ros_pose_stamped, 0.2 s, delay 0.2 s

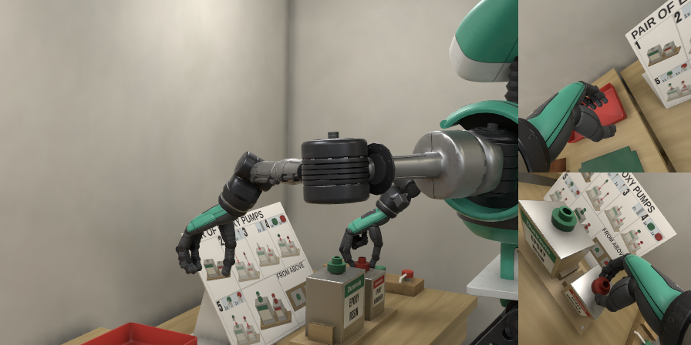R 427 -278 143, -1 0 -100, 92 39 -1, 31, tips 14 23 124, 24 69 125, 6 69 125, -10 43 56, -22 42 51. L 527 246 246, -1 0 -100, -100 -5 1, 48, tips 15 -16 124, 21 -78 125, 4 -79 125, -12 -79 122, -27 -81 109. Base. Camera -282 1525 674, 48 -86 -16, -87 -48 1
right_pose: {position: {x: 0.4268, y: -0.2783, z: 0.1433}, orientation: {x: -0.553, y: -0.833, z: 0.004, w: 0.003}}
right_gripper: {position: 0.0308}
right_thumb: {thumb_x: 0.0142, thumb_y: 0.0230, thumb_z: 0.1244}
right_index: {index_x: 0.0237, index_y: 0.0691, index_z: 0.1253}
right_middle: {middle_x: 0.0056, middle_y: 0.0686, middle_z: 0.1249}
right_ring: {ring_x: -0.0104, ring_y: 0.0427, ring_z: 0.0560}
right_little: {little_x: -0.0218, little_y: 0.0416, little_z: 0.0511}
left_pose: {position: {x: 0.5274, y: 0.2465, z: 0.2458}, orientation: {x: 0.723, y: -0.691, z: -0.002, w: 0.002}}
left_gripper: {position: 0.0478}
left_thumb: {thumb_x: 0.0150, thumb_y: -0.0156, thumb_z: 0.1243}
left_index: {index_x: 0.0210, index_y: -0.0781, index_z: 0.1252}
left_middle: {middle_x: 0.0041, middle_y: -0.0787, middle_z: 0.1252}
left_ring: {ring_x: -0.0124, ring_y: -0.0793, ring_z: 0.1216}
left_little: {little_x: -0.0272, little_y: -0.0813, little_z: 0.1092}
base: {forward: 0.0000, left: 0.0000, turn_left: 0.000}

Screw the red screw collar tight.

right_pose: {position: {x: 0.4266, y: -0.2770, z: 0.1429}, orientation: {x: -0.738, y: -0.675, z: 0.005, w: -0.002}}
right_gripper: {position: 0.0163}
right_thumb: {thumb_x: 0.0190, thumb_y: 0.0457, thumb_z: 0.1184}
right_index: {index_x: 0.0222, index_y: 0.0570, index_z: 0.1223}
right_middle: {middle_x: 0.0055, middle_y: 0.0588, middle_z: 0.1218}
right_ring: {ring_x: -0.0099, ring_y: 0.0422, ring_z: 0.0562}
right_little: {little_x: -0.0215, little_y: 0.0415, little_z: 0.0512}
left_pose: {position: {x: 0.5273, y: 0.2467, z: 0.2458}, orientation: {x: 0.723, y: -0.691, z: -0.002, w: 0.002}}
left_gripper: {position: 0.0476}
left_thumb: {thumb_x: 0.0152, thumb_y: -0.0158, thumb_z: 0.1244}
left_index: {index_x: 0.0210, index_y: -0.0778, index_z: 0.1253}
left_middle: {middle_x: 0.0041, middle_y: -0.0790, middle_z: 0.1254}
left_ring: {ring_x: -0.0124, ring_y: -0.0784, ring_z: 0.1216}
left_little: {little_x: -0.0271, little_y: -0.0811, little_z: 0.1092}
